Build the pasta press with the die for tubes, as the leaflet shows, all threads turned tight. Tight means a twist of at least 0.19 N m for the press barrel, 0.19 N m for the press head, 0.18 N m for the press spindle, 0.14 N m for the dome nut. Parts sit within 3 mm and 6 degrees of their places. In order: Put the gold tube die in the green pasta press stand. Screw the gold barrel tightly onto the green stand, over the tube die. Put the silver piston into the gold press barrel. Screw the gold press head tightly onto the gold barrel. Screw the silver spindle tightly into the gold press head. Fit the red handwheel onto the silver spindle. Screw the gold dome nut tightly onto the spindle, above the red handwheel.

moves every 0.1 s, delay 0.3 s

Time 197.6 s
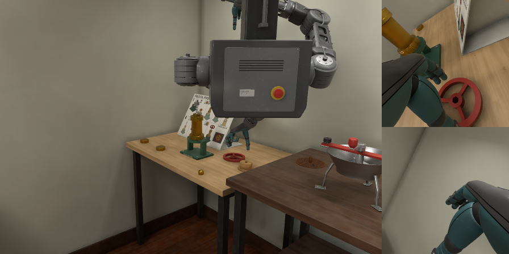C514 R557466662501585553520448583096t515488623i521606624m504606625r487607622e636472606 L561623627500600499583500445087t515504625i524403625m506402625r490460566e506530624

L500517500t500488499i500505500m500508499r500500499e498517496
L500510500t499515498i501494499m500494500r500500502e501508498
Lt501504499i500502499m500499500e501504499
Lt502500499i500495499
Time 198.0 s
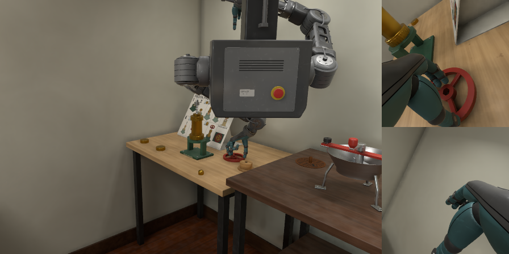C514 R557466662501585553520448583096t515488623i521606624m504606625r487607622e636472606 L561634626501600499583499444061t516487626i523411626m506411625r490460564e505540622

Lt501499500i500498500
Lt500492500i500502500m500505500r500500499
L499498501t500491500i500506500m500508500r500500497
L500492500t500489500
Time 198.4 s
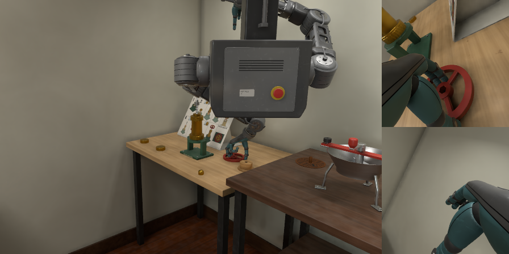C514 R557466662501585553520448583096t515488623i521606624m504606625r487607622e636473606 L561637626501600498583498444071t515494624i524408625m506408625r490460566e505543621

L500486500t500488500i499505501m500508500r500500497
L500482500t500486499m500509499
L499484500t501485499i499506500r500499498
L500490500t501488498i500508499m500508499
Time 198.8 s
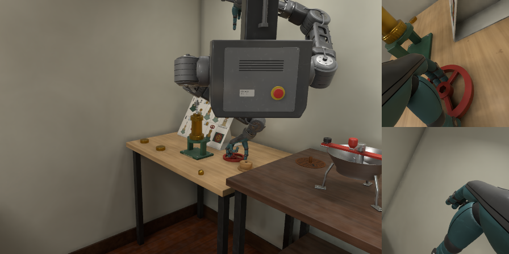C514 R557466662501585553520448583096t515488623i521606624m504606625r487607622e636473606 L561635626501600499583499444069t515493624i524409625m506409625r490460564e505542622

Lt500506500i501499499m500503500r500500504
Lt499509501i501503500m500501501
Lm500499501r500501504
L500500500i500504500
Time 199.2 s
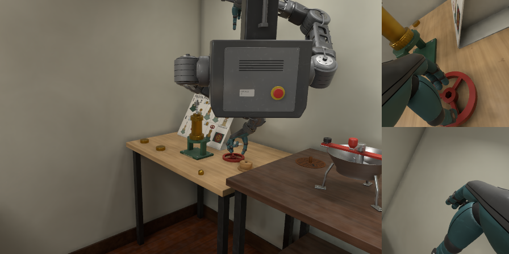C514 R557466662501585553520448583096t515488623i521606624m504606625r487607622e636473606 L561629626501600499583499444044t516477624i523417626m506419624r490459562e503538623

L499490500
L496476501500501500500
L492463503500503500500
L488455505500505500500
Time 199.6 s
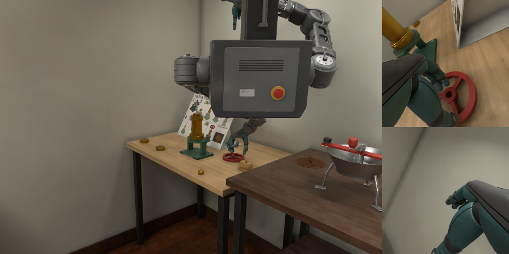C514 R557466662501585553520448583096t515488623i521606624m504606625r487607622e636473606 L561629626501600499583499444051t515486624i524419626m506420625r490460566e503538623

L486451505500506500500
L485449505500506501500
L485449504500506501500
L485449505500506500500e478456495
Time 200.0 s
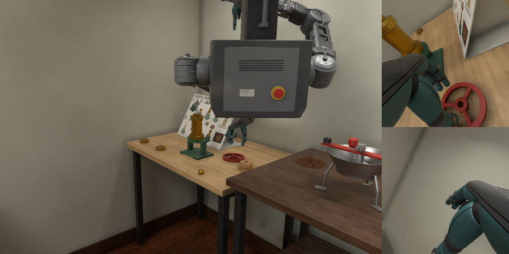C514 R557466662501585553520448583096t515488623i521606624m504606625r487607622e636473606 L558615627501600499580498441051t515486625i524420625m506420625r490460566e497529624

L485450505500506500500e483442490
L485449505500506501500e481446487
L484449504499506501500e474460485
L484450505499506500500e472466482
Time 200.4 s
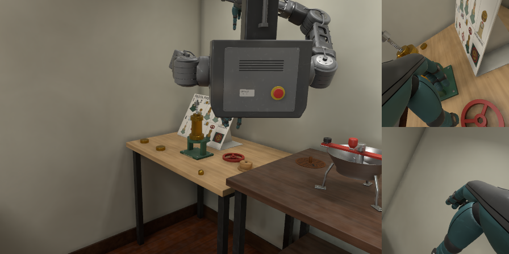C514 R557466662501585553520448583096t515488623i521606624m504606625r487607622e636473606 L551592629501600499575499433051t515486625i524420625m506420625r490460566e487512624

L485450505500506500500e474461477
L485449505500506500500e475465475
L481451506500507501500
L476454507500507500500
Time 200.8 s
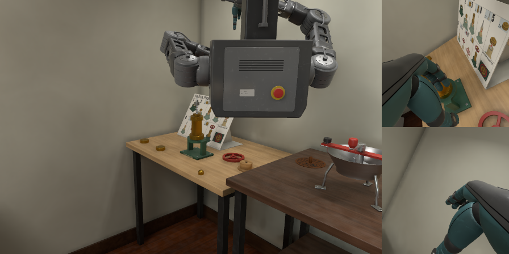C514 R557466662501585553520448583096t515488623i521606624m504606625r487607622e636473606 L544570632500600499568499427051t515486625i524420625m506420625r490460566e476492617

L467464510500507500500
L458477513500507500500
L453489514500506501500
L453496514500506501500
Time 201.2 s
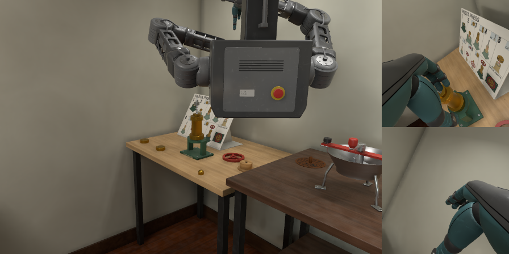C514 R557466662501585553520448583096t515488623i521606624m504606625r487607622e636473606 L536549634500600499560499420051t515486625i524420625m506420625r490460566e463481606

L465506511500504500500
L479514507500502500500
L491516503e493506496
L497512501
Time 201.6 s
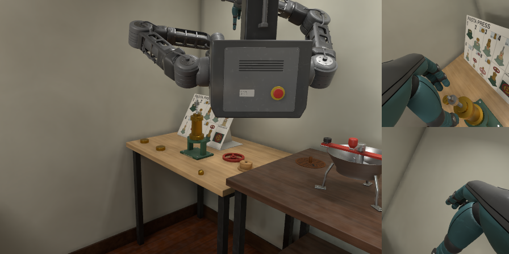C514 R557466662501585553520448583096t515488623i521606624m504606625r487607622e636473606 L517542640500600499552499415051t515486625i524420625m506420625r490460566e442486594

L500507500
hold
hold
hold
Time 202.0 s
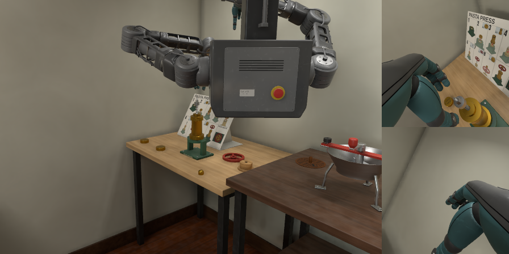C514 R557466662501585553520448583096t515488623i521606624m504606625r487607622e636472606 L511548642500600499550499414051t515486625i524420625m506420625r490460566e437490591

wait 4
L509511502500498500500t500508500i500492500m500492500
L520523504500496500500t500519500i500482500m500481500
L529533506500494500500i500483500
L532537507500493500500
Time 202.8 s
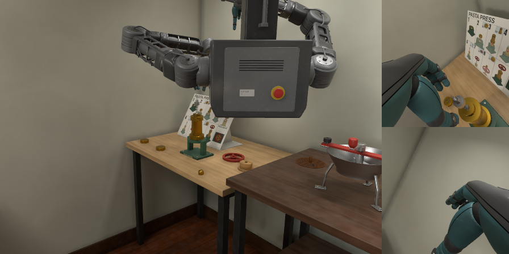C514 R557466662501585553520448583096t515488623i521606624m504606625r487607622e636473606 L511549642500600499551499414051t515486625i524420625m506420625r490460566e438490591

L534540507500492500500
L535541506500492500500i500499500e545511533
L534541502501492500500
L533541498501492500500
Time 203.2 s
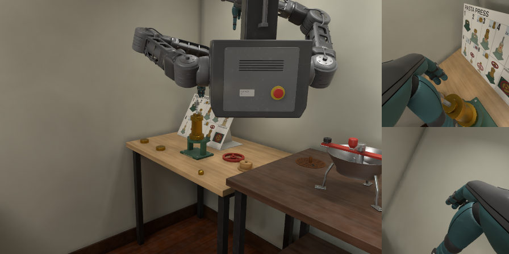C514 R557466662501585553520448583096t515488623i521606624m504606625r487607622e636473606 L522562644500600499557499418087t515504625i524402626m506402625r490460566e450492604

L532543492500492499500
L531543487500492499500
L528542481500492500500
L526542477500492500500
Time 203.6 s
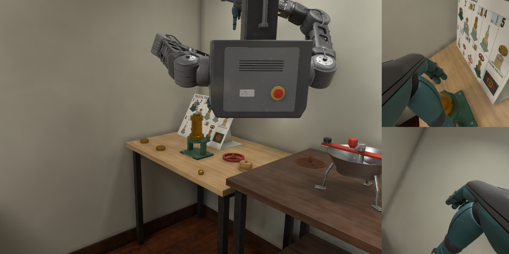C514 R557466662501585553520448583096t515488623i521606624m504606625r487607622e636473606 L537579645499600499567500426089t515505624i524401626m506401625r490460566e470498617

L524542474500492500500
L523541474501492500500
L522539475500493499500
L519537478500494499500
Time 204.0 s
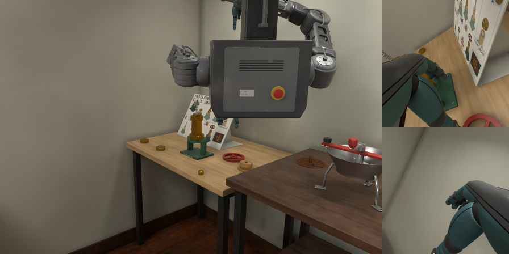C514 R557466662501585553520448583096t515488623i521606624m504606625r487607622e636473606 L550598637500600499576499435089t515505624i524401626m506401625r490460566e488511624

L511532487500496500500
L504525495
L500514500
hold
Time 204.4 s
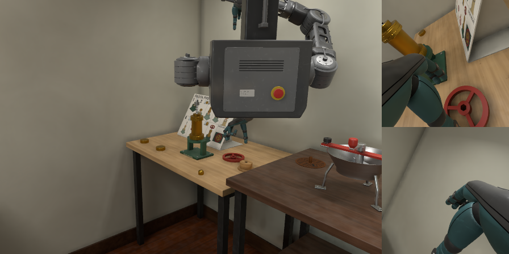C514 R557466662501585553520448583096t515488623i521606624m504606625r487607622e636473606 L559615627500600499582499443089t515505624i524401626m506401625r490460566e502525625

hold
hold
L499512501t500497500i500501500m500501500
L499524501500499500500t501486502i500506501m500507500r500500498
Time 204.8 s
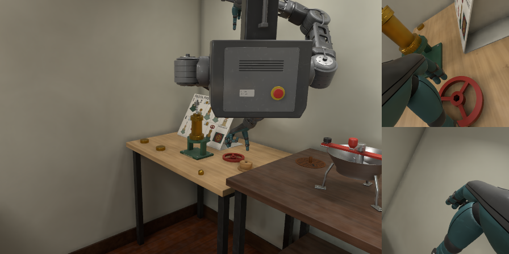C514 R557466662501585553520448583096t515488623i521606624m504606625r487607622e636473606 L560622625500600499583499444089t515505624i524401626m506401625r490460566e505529624

L500527500t500497500i500501500m500502500r500500499e502522496
L501524500t500486501i499507501m500508500r500500498e498526495
L500521500t500504499i500501499m500500499r500500501e497520496
L500517500t500494500i500504500m500506500r500499500
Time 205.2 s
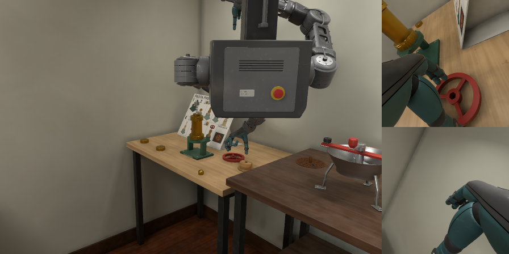C514 R557466662501585553520448583096t515488623i521606624m504606625r487607622e636473606 L560629626500600499584499445078t515498625i524405626m506405625r490460565e506532623

L500509500t500507499i500498499m500497500r500500501
Lr500500501
Lt500506499
Lt500491499i500511500m500501500
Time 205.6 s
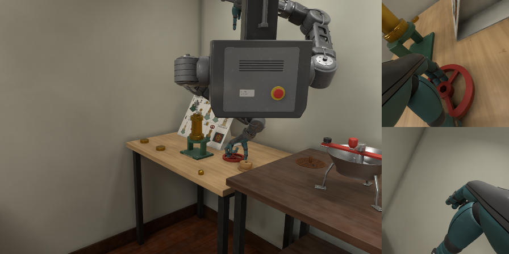C514 R557466662501585553520448583096t515488623i521606624m504606625r487607622e636473606 L560637626500600499584500445072t515495625i524408626m506408625r490459565e506541622

Lm500501500
Lt500489500i500512500
Lt500495500i500501500m500504500
Lt501482500i499507500m500510500r500500497
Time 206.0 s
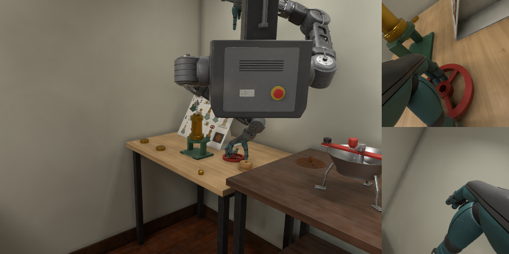C514 R557466662501585553520448583096t515488623i521606624m504606625r487607622e636473606 L560637626500600499584500445072t515496624i523410626m506407625r490460566e506541622

Lt502469497i499514500m500516499
L500496500t503466495i499517499m500516498r500500497
L500489500t503465495i499520499m500518498r500500497
L500484501r500500497
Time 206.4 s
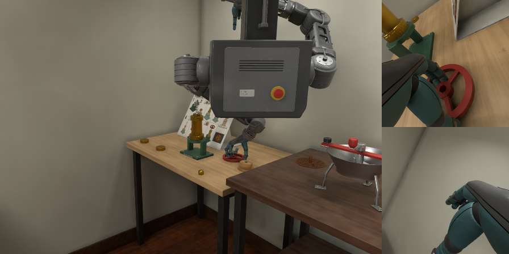C514 R557466662501585553520448583096t515488623i521606624m504606625r487607622e636473606 L560637626500600499584500445069t515494624i524411625m506410625r490460565e506541622

L499482501
L500485500t503465494r500500497
L500492500
hold
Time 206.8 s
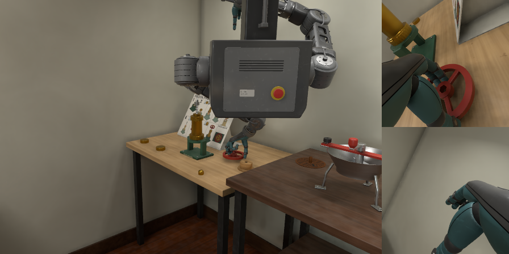C514 R557466662501585553520448583096t515488623i521606624m504606625r487607622e636473606 L560632626500600499584499445067t515494625i524412626m507411625r490460561e505539622

L500499500500500500500r500499498
hold
L499492501500498500500
L497479502500495500500r500499499
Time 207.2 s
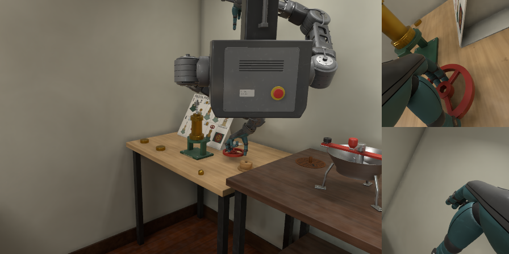C514 R557466662501585553520448583096t515488623i521606624m504606625r487607622e636473606 L560630626500600499584499445067t515493625i524412626m507411625r490460559e504537623

L493467504500491500500
L490462506500485500500
L488460506500482501500t503465494i498519499r500499499
L487459507500481501500e488478502
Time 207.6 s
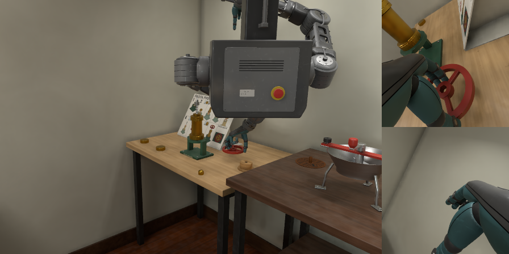C514 R557466662501585553520448583096t515488623i521606624m504606625r487607622e636473606 L559624626501600499586499449067t515493625i524412626m507411625r490458557e503535623

L487460507500481500500e491465503
L487460507500481500500e492462501
L487460506499481501500e492466499
L487459507499481500500e490465497
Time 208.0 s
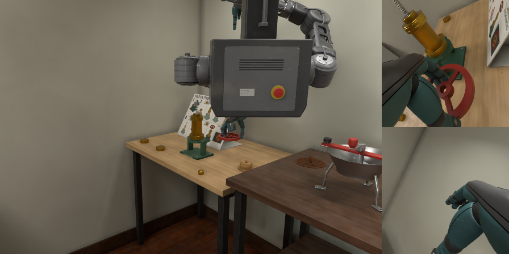C514 R557466662501585553520448583096t515488623i521606624m504606625r487607622e636472606 L554606629501600499597499474067t515493625i524412626m507411625r490457556e496527625

L487460507500481500500e489466495
L486459507500481501500e490464493
L487460507499481501500e489471493
L487460507499481500500e488470491
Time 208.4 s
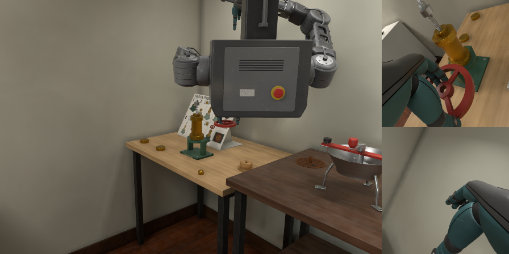C514 R557466662501585553520448583096t515488623i521606624m504606625r487607622e636473606 L548589632501600499600499503067t516493625i524412626m507411625r490457556e492511624

L486459507500481500500e490465488
L486459507500481500500e493460484
L485462508499481500500e495463483
L483466509499481501500e490473485
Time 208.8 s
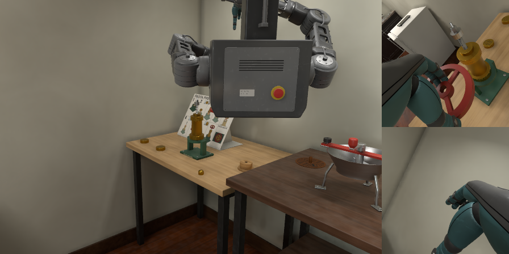C514 R557466662501585553520448583096t515488623i521606624m504606625r487607622e636472606 L542572635501600499595499531067t516493625i524412626m507411625r490457556e487497621

L479472511500481501500e485486490
L475478513500482500500e480494492
L470485515499482500500e478499493
L466491516499481501500e478502494
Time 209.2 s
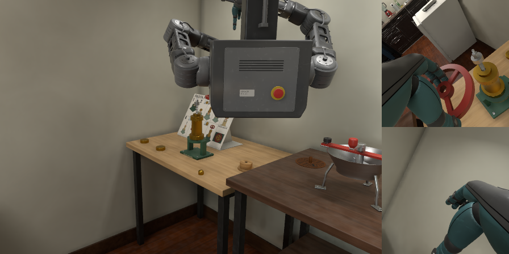C514 R557466662501585553520448583096t515488623i521606624m504606625r487607622e636473606 L535556638501600499582500557067t516493625i524412626m507411625r490457556e483483614

L464496518500481501500e478504495
L463498519500481500500e478506495
L468504516499484500500e482507497
L479512510500490501500
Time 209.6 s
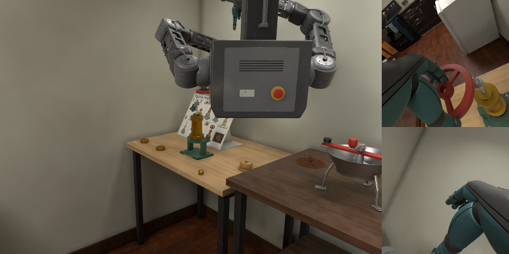C514 R557466662501585553520448583096t515488623i521606624m504606625r487607622e636473606 L522551645501600498563500578067t516493625i524412626m507411625r490457556e474481611

L490515505500495501500
L496512502
L499507501
hold
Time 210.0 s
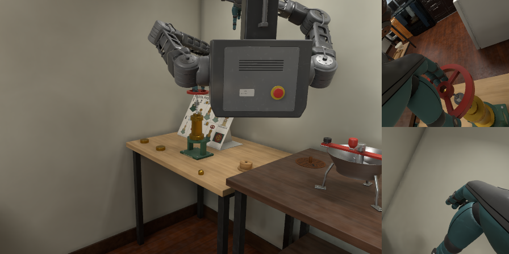C514 R557466662501585553520448583096t515488623i521606624m504606625r487607622e636472606 L510554651501600499546501589067t516493625i524412626m507411625r490457556e466484610

L501500500
hold
hold
L500503501500503500500
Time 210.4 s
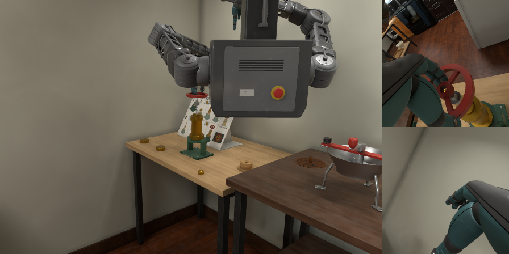C514 R557466662501585553520448583096t515488623i521606624m504606625r487607622e636472606 L510557651501600498545501589067t516493625i524412626m507411625r490457556e466486611

L501507501499505500500
L501508501
L501507500
L500505500
L500503500
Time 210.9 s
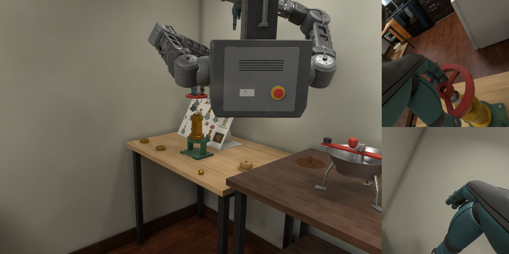C514 R557466662501585553520448583096t515488623i521606624m504606625r487607622e636472606 L510559651501600498549501587067t516493625i524412626m507411625r490457556e466487611

L499502501
L499502500
L500502500
L500502500
